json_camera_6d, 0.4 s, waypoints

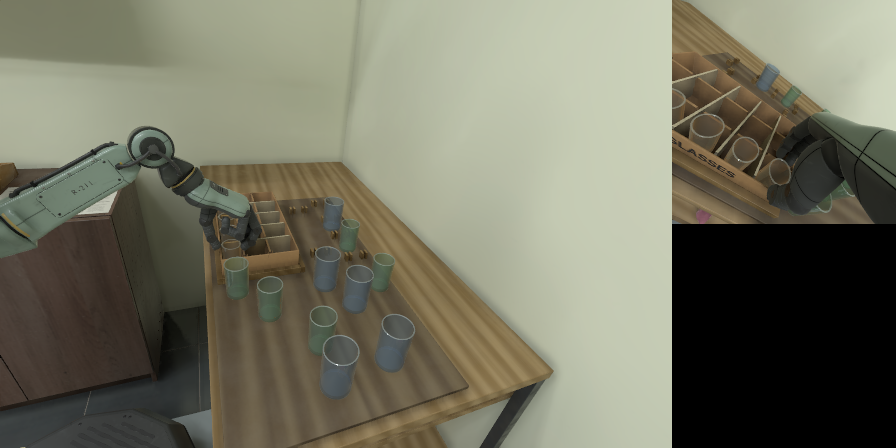R -242 40 755, -9 86 49, 95 -8 30, 42, tips 20 24 149, 31 86 150, 8 85 150, -13 51 67. Base. Camera 1331, 10 -86 -50
{"arm": {"position": [-0.242, 0.040, 0.755], "rotation": [-0.297, -0.496, 0.816, 0.951, -0.076, 0.299], "gripper": 0.042, "thumb": [0.020, 0.024, 0.149], "index": [0.031, 0.086, 0.150], "middle": [0.008, 0.085, 0.150], "ring": [-0.013, 0.051, 0.067]}, "base": [0.000, 0.000, 0.000]}

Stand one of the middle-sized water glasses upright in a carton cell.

{"arm": {"position": [-0.217, 0.018, 0.713], "rotation": [-0.304, -0.500, 0.811, 0.948, -0.075, 0.309], "gripper": 0.061, "thumb": [0.020, 0.016, 0.149], "index": [0.031, 0.095, 0.150], "middle": [0.008, 0.096, 0.149], "ring": [-0.013, 0.049, 0.078]}, "base": [0.000, 0.000, 0.000]}
